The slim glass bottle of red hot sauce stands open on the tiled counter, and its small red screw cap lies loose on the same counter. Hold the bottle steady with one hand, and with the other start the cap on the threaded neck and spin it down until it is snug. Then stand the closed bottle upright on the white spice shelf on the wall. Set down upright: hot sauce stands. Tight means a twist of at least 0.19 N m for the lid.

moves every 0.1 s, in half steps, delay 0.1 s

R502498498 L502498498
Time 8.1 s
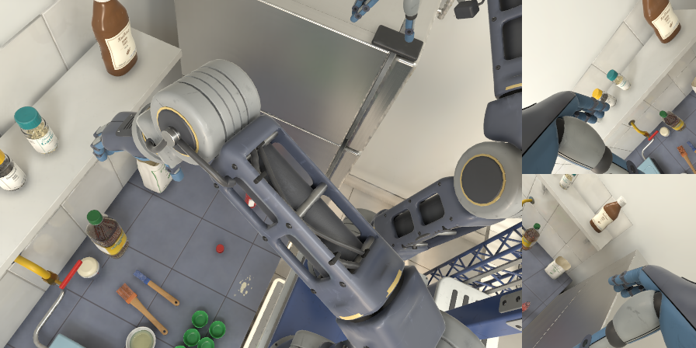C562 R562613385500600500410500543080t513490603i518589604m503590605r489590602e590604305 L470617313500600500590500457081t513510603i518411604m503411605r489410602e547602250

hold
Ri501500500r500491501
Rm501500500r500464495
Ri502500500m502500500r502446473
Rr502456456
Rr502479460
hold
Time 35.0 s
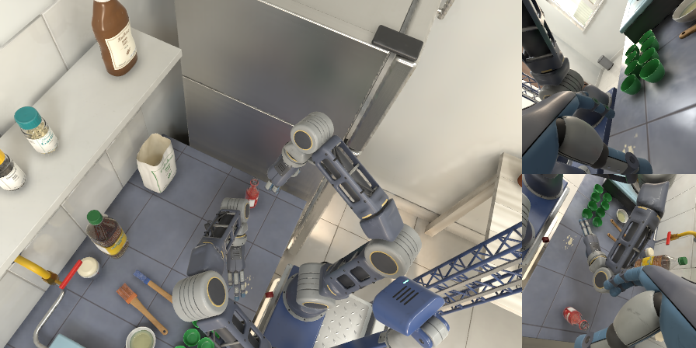C562 R537726365525591532425539447064t512501605i520577606m506577605r491534556e594705313 L506807322502596474492526596081t521503605i518427607m504371586r485378582e487732291

L540510490500514500500t502503499
L555514486498518500500t499502499i500502499
L561516487496520500500i500504500
L565518485496522502500t500501500i500504500
L563518485496522502500t502501500
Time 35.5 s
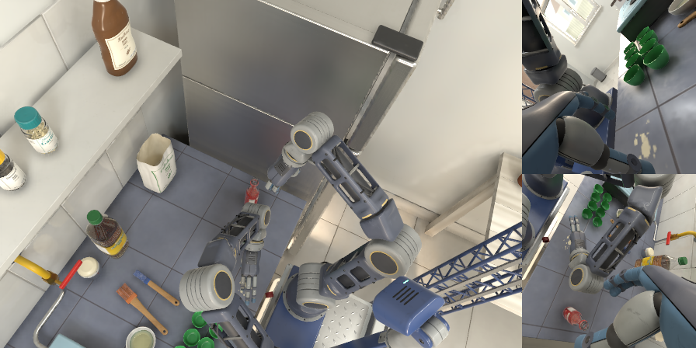C562 R537726365525591532425539447064t512501605i520577606m506577605r491534556e594705313 L518811320498596472506528596081t522506604i518430606m504371586r485378582e490733295

L559516484496518500500
L555516484498516500500t499500500
L551514486498514500500
L545514486498512500500t498500500
L537512488498510500500
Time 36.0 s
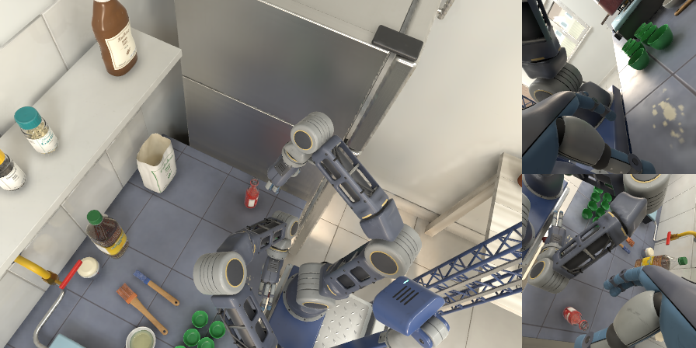C562 R537726365525591532425539447064t512501605i520577606m506577605r491534556e594705313 L533815316493595470522531593081t522506604i518432606m504371586r485378582e497735305

L532510489498510500500
L528508491498508500500
L520508491
L510504492500502500500
L504500496
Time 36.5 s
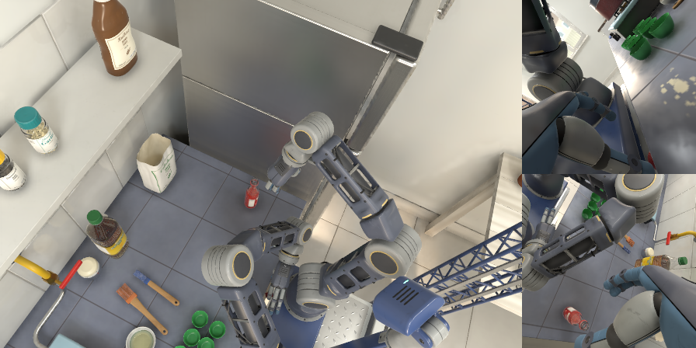C562 R537726365525591532425539447064t512501605i520577606m506577605r491534556e594705313 L540818313490595469528533590081t522506604i518432606m504371586r485378582e502738311

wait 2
Lt497501500
Lt497498500
Lt497498500
hold
Lt502500500
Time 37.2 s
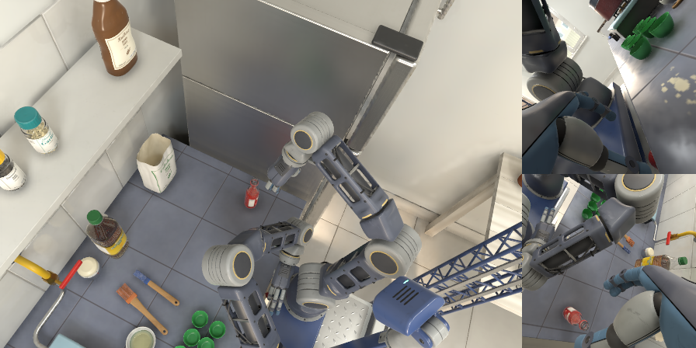C562 R537726365525591532425539447064t512501605i520577606m506577605r491534556e594705313 L540818313490595469528532590081t518505604i518432606m504371586r485378582e502737311

Lt502501500
hold
hold
Lt499500500
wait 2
Lt501503499
Lt500494502
Lt500489503
Lt499489503
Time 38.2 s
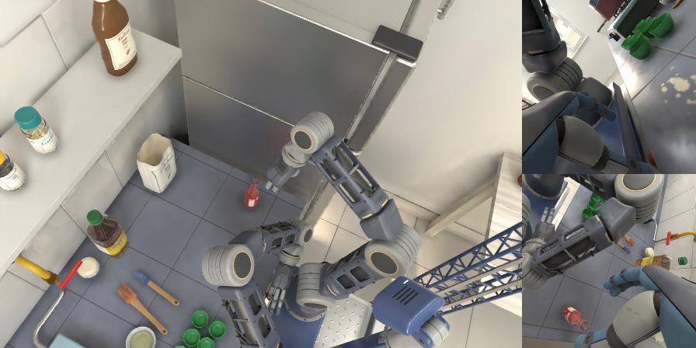C562 R537726365525591532425539447064t512501605i520577606m506577605r491534556e594705313 L540818313490595469528532590081t520504605i518432606m504371586r485378582e502737310

Lt496491501
Lt496495501
hold
Lt498499500
Lt500498500
